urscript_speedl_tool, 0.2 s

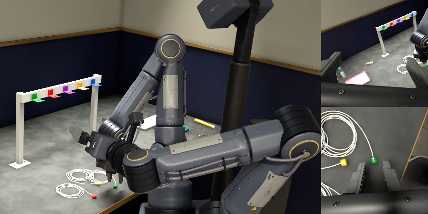R -77 777 1523, 7 91 41, 99 0 -15, 28. L -106 445 1077, -50 7 86, 81 37 45, 110. Camera 823, 3 32 95, 100 -10 0

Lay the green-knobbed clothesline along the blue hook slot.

speedl(in_tool([0.005, -0.004, 0.076, 0.01, 0.08, 0.06]), a=5) # right
rq_move(205) # right
speedl(in_tool([0.000, 0.000, 0.003, 0.00, 0.00, 0.00]), a=5) # left
rq_move(0) # left
